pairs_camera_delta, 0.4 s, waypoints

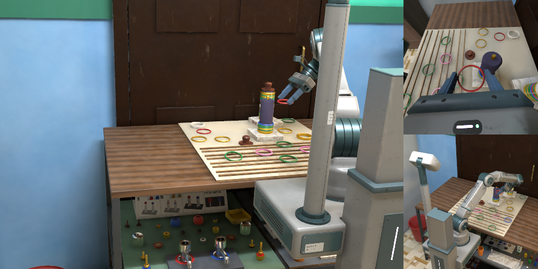R 343 -144 1809, -69 73 0, -33 -31 89, 65. Base. Camera 599, 3 -95 -31

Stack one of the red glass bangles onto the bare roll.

position x=-55 y=-41 z=+28 rotation rx=-0.3 ry=+4.6 rz=+1.7 grip=-6 | base forward=+0 left=+0 turn_left=+0.0
